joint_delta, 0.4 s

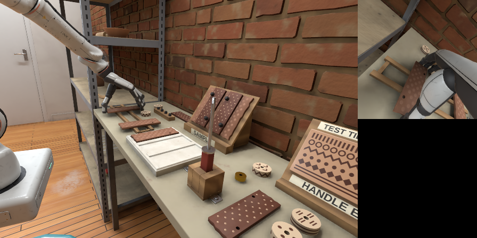R joints -49 7 116 -54 42 59, 481 373 24, 0 -4 -100, 99 17 0, 136, tips 22 -24 170, 30 161 170, 5 161 171, -17 154 171, -39 146 146. Torso joints 392. Base. Camera 362 -615 324, 38 86 -34, 92 -39 5

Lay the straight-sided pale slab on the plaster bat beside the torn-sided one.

R557433532557494399500t499505501i499490504m500495501r500500500l499504497 B500500500
